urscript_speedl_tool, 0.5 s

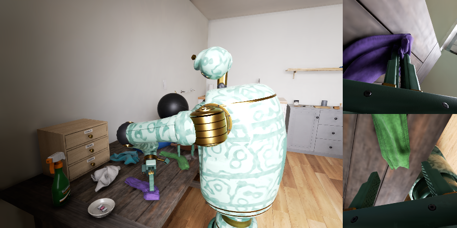R 85 450 1050, 2 100 0, 99 -2 16, 70. L -89 508 787, 10 71 -69, 9 -70 -71, 5. Base. Camera 539, 0 19 98, 100 0 0

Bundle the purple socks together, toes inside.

speedl(in_tool([0.000, 0.000, 0.000, 0.00, 0.00, 0.00]), a=5) # right
rq_move(93) # right
speedl(in_tool([0.000, -0.018, -0.010, 0.00, 0.00, 0.00]), a=5) # left
rq_move(243) # left
set_base([0.000, 0.000, 0.000])
